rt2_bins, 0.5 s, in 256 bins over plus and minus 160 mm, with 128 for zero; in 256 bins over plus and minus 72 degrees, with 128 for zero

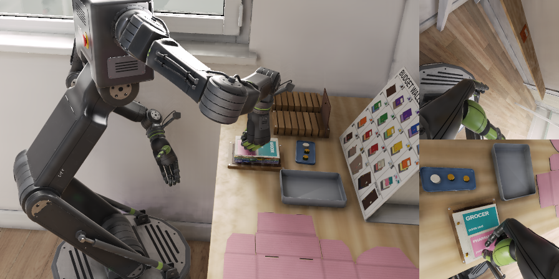R 327 -290 838, -20 64 -74, 7 -74 -67, 0, tips 15 35 125, 16 55 125, 7 44 74, -10 40 66, -22 39 59. L 175 -23 607, -40 -91 -8, -52 16 84, 96, tips 15 12 123, 21 -106 124, 4 -106 125, -13 -107 122, -28 -104 102. Base. Camera -338 -1427 1616, 37 78 -51, 91 -41 3

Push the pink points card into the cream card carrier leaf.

0 132 136 128 128 128 128 243 128 128 128 127 132 129 128 128 128 128 128 128 128 128 128 128 128 128 128 128 128 0 128 128 128 128 128 128 128 128 128 128 128 128 128 128 128 128 128 128
